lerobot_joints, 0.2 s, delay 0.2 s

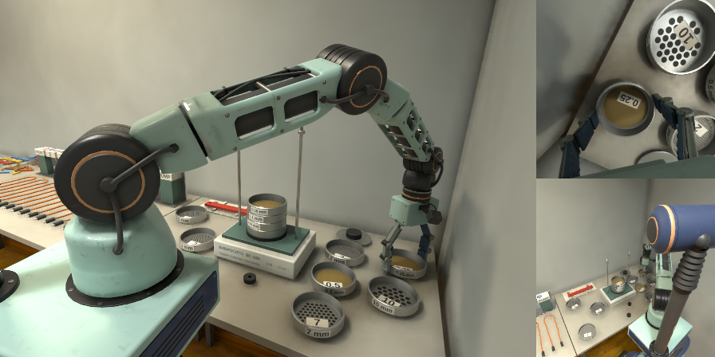R joints 49 66 17 61 -19 56 -70, 516 -422 23, 0 0 -100, -63 78 0, 108. Torso joints 344. Base. Camera -240 -299 465, 90 31 -31, 33 -94 2
{"j1.pos": 49.4, "j2.pos": 66.1, "j3.pos": 17.2, "j4.pos": 60.9, "j5.pos": -19.4, "j6.pos": 55.7, "j7.pos": -69.7, "grip.pos": 78, "t1.pos": 344.0, "forward.pos": 0.0, "left.pos": 0.0, "turn_left.pos": 0.0}

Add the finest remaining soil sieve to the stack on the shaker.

{"j1.pos": 49.1, "j2.pos": 58.7, "j3.pos": 17.7, "j4.pos": 68.1, "j5.pos": -18.6, "j6.pos": 56.0, "j7.pos": -67.8, "grip.pos": 69, "t1.pos": 344.1, "forward.pos": 0.0, "left.pos": 0.0, "turn_left.pos": 0.0}
